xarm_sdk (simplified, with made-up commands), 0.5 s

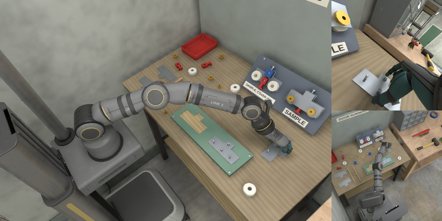R 569 -429 21, 21 1 -98, 7 -100 0, 39, tips 13 3 105, 13 72 106, 5 36 62. Base. Camera 70 -662 891, 25 59 -77, 80 -57 -17
arm.set_servo_cartesian([568.8, -428.6, 21.2, 180.0, -12.0, 3.7])
arm.set_gripper_position(407)
arm.move_thumb(13.1, 3.1, 105.0)
arm.move_index(13.2, 72.3, 105.6)
arm.move_middle(5.1, 36.3, 61.8)
base.move(0.0, 0.0, 0.0)

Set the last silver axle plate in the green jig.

arm.set_servo_cartesian([568.4, -429.4, 16.7, 180.0, -12.0, 3.7])
arm.set_gripper_position(331)
arm.move_thumb(13.1, 6.0, 105.0)
arm.move_index(13.2, 64.2, 105.6)
arm.move_middle(5.1, 36.3, 61.9)
base.move(-0.1, 0.1, 0.0)
